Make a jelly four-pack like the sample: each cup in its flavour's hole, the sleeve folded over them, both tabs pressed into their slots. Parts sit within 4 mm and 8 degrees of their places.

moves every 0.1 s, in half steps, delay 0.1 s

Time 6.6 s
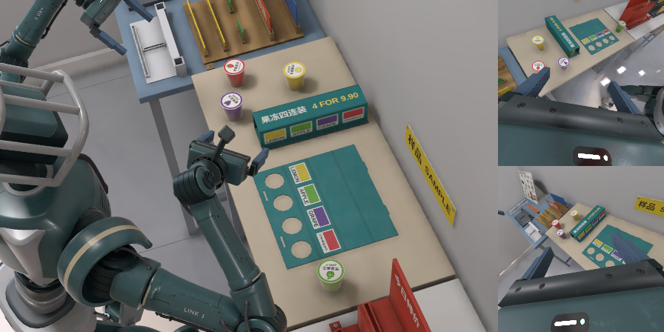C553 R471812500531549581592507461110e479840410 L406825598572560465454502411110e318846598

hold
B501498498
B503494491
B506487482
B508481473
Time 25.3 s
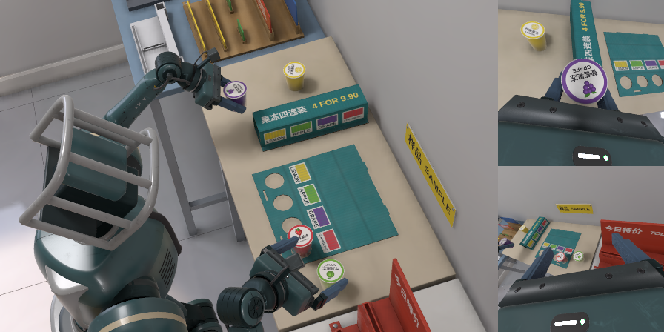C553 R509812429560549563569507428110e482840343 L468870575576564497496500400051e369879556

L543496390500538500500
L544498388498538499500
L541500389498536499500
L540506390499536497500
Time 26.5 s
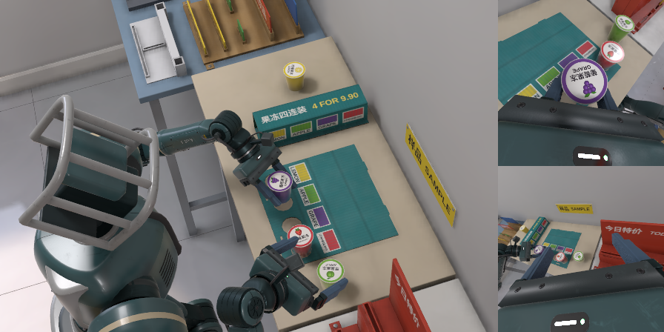C553 R509812429560549563569507428110e482840343 L494887508558565450435500424051e397886552

L518534454500508500500
L510518478
hold
hold
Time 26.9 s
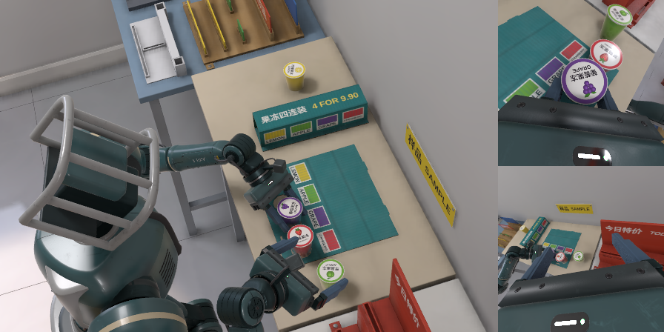C553 R509812429560549563569507428110e482840343 L496892501556565448432500426051e400889549

hold
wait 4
L499508502
L499516502
L500520500
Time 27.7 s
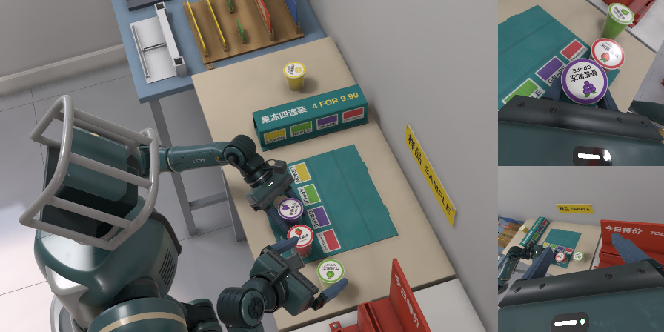C553 R509812429560549563569507428110e482840343 L496893502556565448432500426051e399889549

L501516498501500498525
L500510500
L499504502500500500500
L499502502
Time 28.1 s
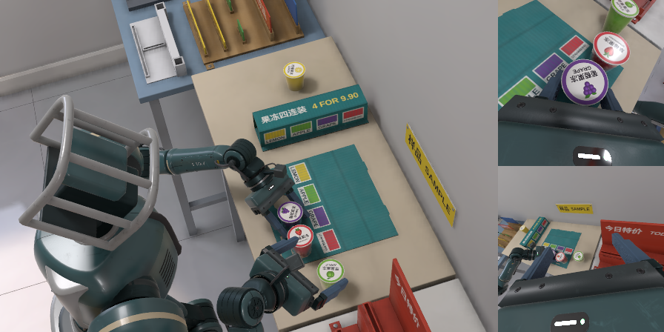C553 R509812429560549563569507428110e482840343 L496896502556564448432500426075e398889548

L500502500
hold
hold
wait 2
L494482506
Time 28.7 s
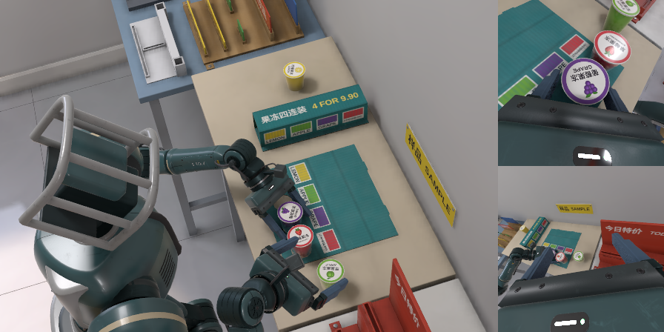C553 R509812429560549563569507428110e482840343 L496896502556565448432500426076e398889548

L484462514
L478442519e499486521
L478428526500496500500e502482523
L487424542500486500500e505480525
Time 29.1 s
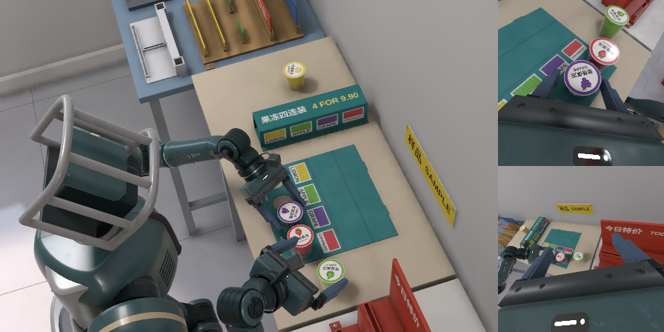C553 R509812429560549563569507428110e481840343 L492885505557564449433500426076e398886552

L497430560500476500500
L503454583500470500500
L505480606500468500500
L505496618500468500500
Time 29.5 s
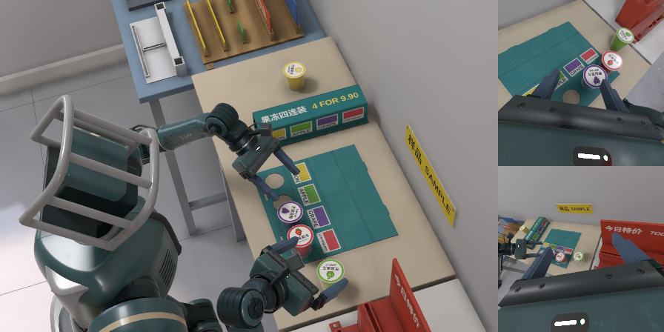C553 R509812429560549563569507428110e482840343 L492874526567564463452500412076e395882558

L505500618500468500500e466490512
L505502618500466500500e474494507
L505502618500466500500e478492507
L505502618500468500500e483488508
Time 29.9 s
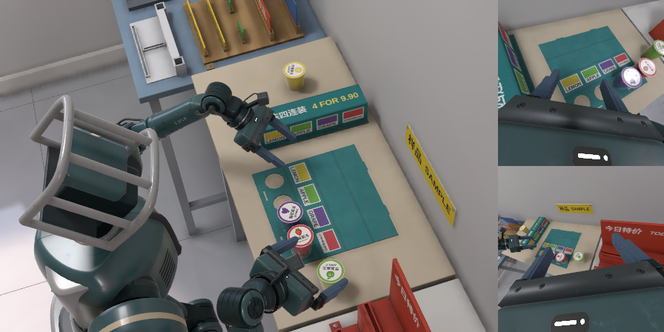C553 R509812429560549563569507428110e482840343 L493874548574564478472500404076e389880560

L502500618500468500500e490490508
L502500618502468501500
L503502616502466501500
L502500618502466501500
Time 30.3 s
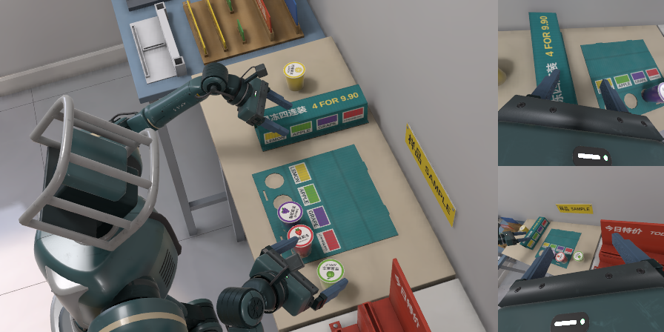C553 R509812429560549563569507428110e482840343 L494875573576564496495500400076e388877563

L500500617500468500500
L500500617501468498500e515490510
L500502617503468499500e521490509
L500504617502468501500
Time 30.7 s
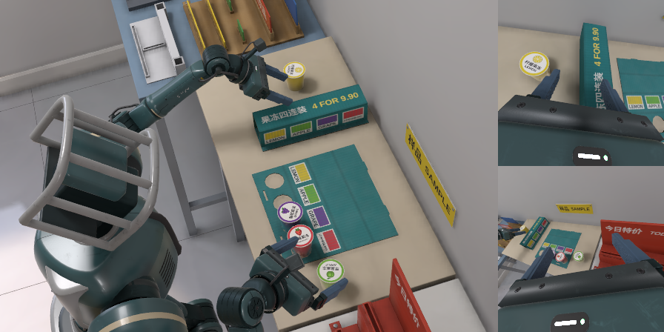C553 R509812429560549563569507428110e482840343 L494875598575564514518500402076e391874565

L500508610500468500500
L500518581500476500500
L501524550500486500500
L499518523502492501500
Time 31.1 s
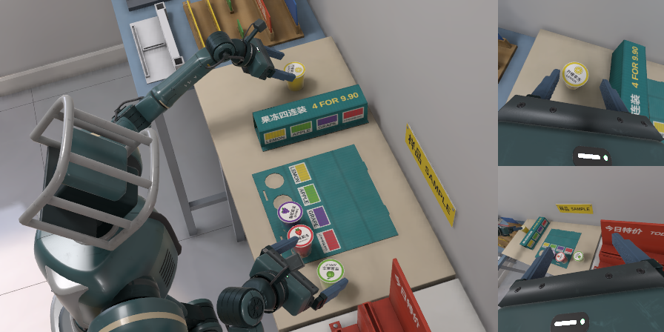C553 R509812429560549563569507428110e482840343 L494879617571565527536499407076e394872567

hold
L501500498
hold
hold
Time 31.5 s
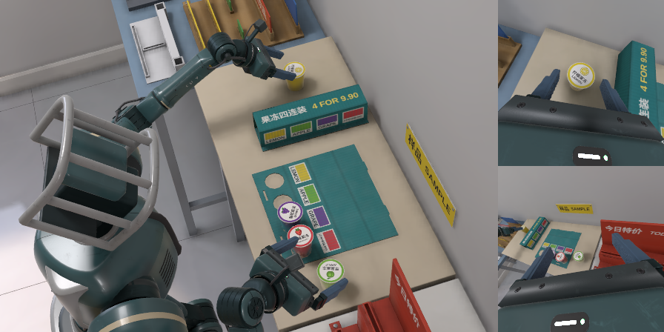C553 R509812429560549563569507428110e482840343 L494879617571565528536500407076e395872567

L500500500
L502506501
L508518503
L516536505
L522552507
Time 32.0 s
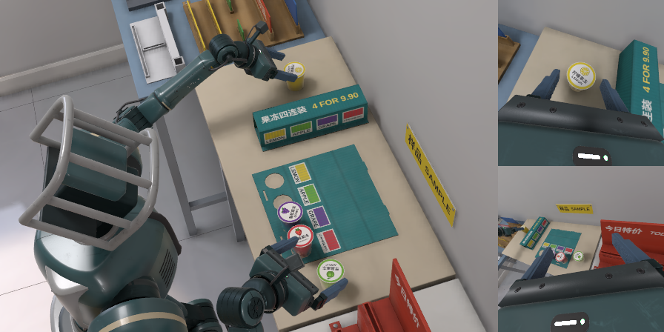C553 R509812429560549563569507428110e482840343 L496884618571565528536500407076e396873566

L524558506500500500497
L523550508e524516485
L521538509501500498497
L517528506
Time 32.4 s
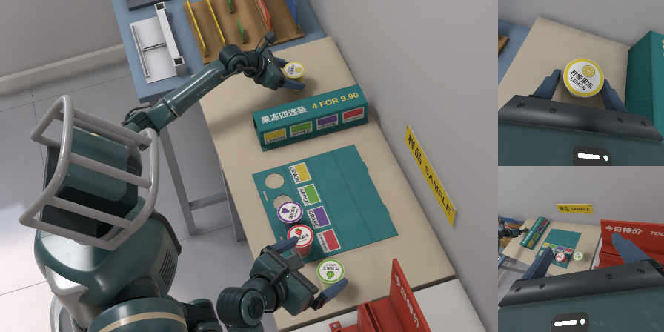C553 R509812429560549563569507428110e482840343 L501894619571564528536500407070e400876563

L511518505500500500497
hold
L500500500500500500497
hold
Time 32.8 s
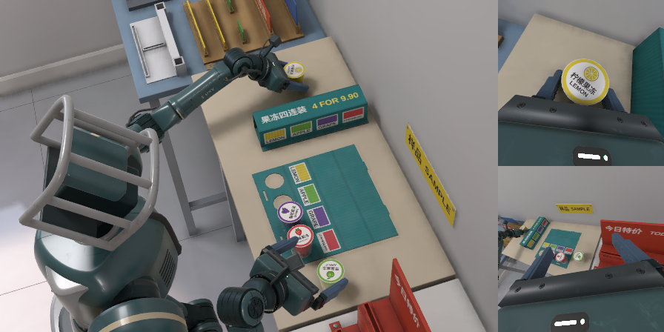C553 R509812429560549563569507428110e482840343 L502895619571564528536500407064e402876563

L500500500500500500497
hold
L500500500500500500497
hold
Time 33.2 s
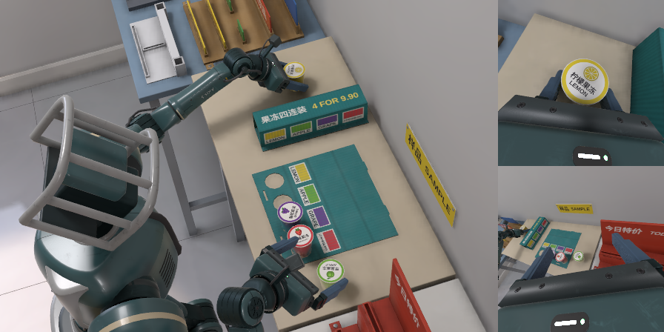C553 R509812429560549563569507428110e482840343 L502895620571564528536500407058e402876563

L500500500500500500497
L500500500
L500500500500500500497
hold
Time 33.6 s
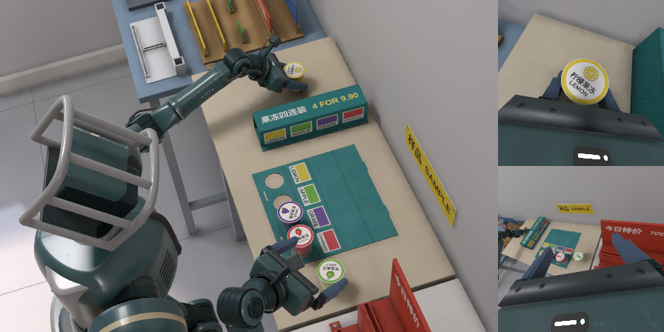C553 R509812429560549563569507428110e482840343 L502895620572564528536500407053e402876563

L500500500500500500497
hold
hold
hold
L499480497
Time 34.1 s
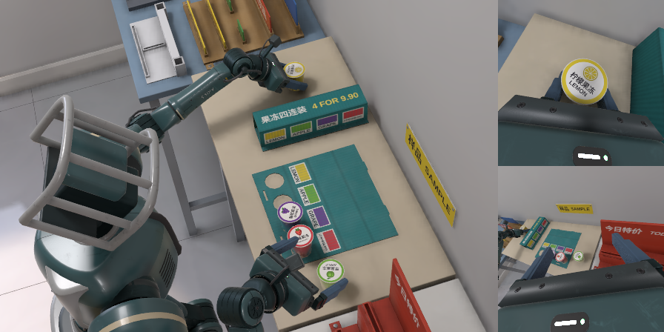C553 R509812429560549563569507428110e482840343 L502895620572564528536500407051e402876563

L499456494500502500500
L498422484500508500500
L495404468500514500500
L491406444500518500500
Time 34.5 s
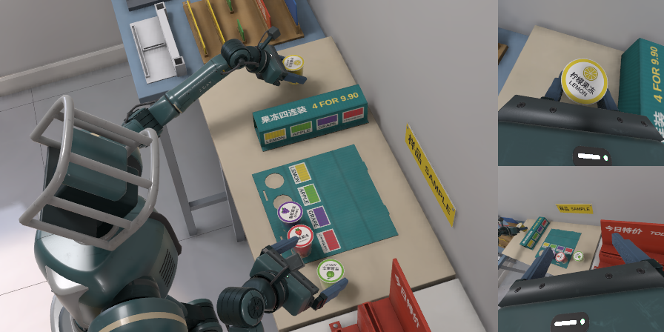C553 R509812429560549563569507428110e482840343 L501879614573564523530500405051e401872566

L486424422500522500500e483492508
L484452404500526500500
L482474391498528499500
L481490383498528499500
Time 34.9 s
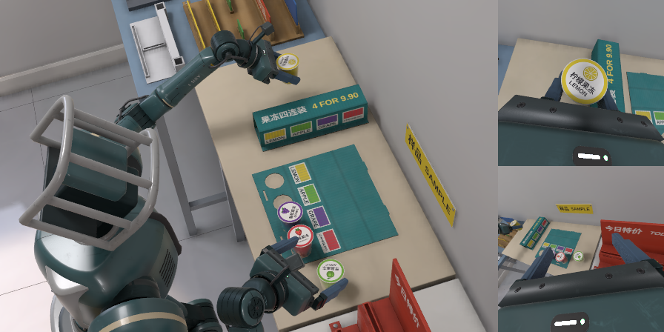C553 R509812429560549563569507428110e482840343 L498870597576564511514500401051e395872567

L479498382500528500500e472520484
L479502382499528502500e476522482
L478502383497528501500e479520481
L478508383498528499500e479520481
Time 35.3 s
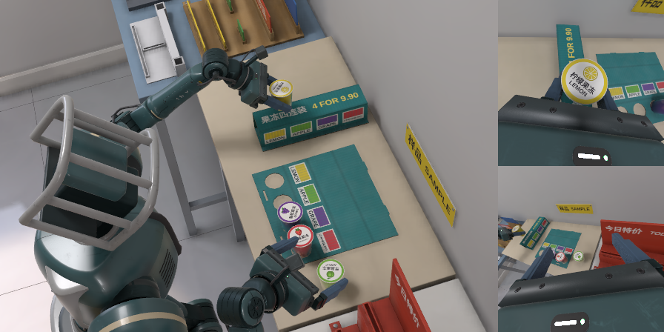C553 R509812429560549563569507428110e482840343 L493869572576564496494500400051e390876564

L480518384498528499500e479522477
L481536390500526500500e476526470
L481554400500522500500e471530464
L482572414497518501500e464534460
